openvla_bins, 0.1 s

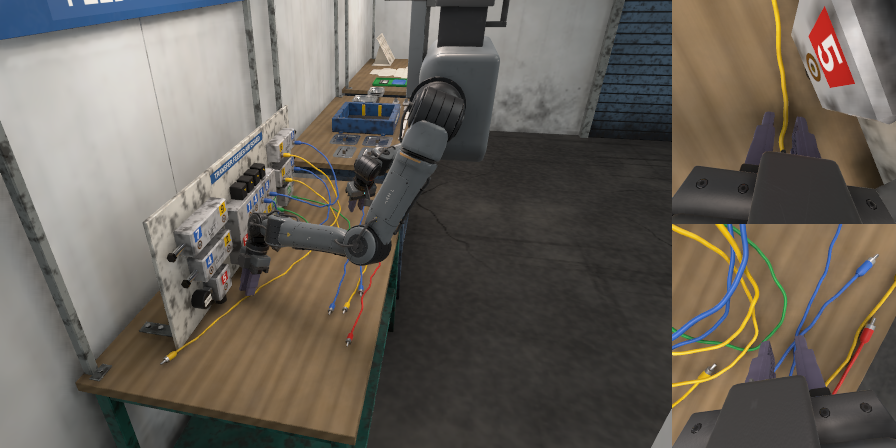R 72 -64 1629, -15 58 80, 93 -20 32, 26. L -268 197 1356, -26 94 24, -67 -35 65, 23. Base. Camera 871, -2 -87 -49

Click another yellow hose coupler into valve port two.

128 128 128 128 128 128 72 127 131 130 128 128 128 63 128 128 128
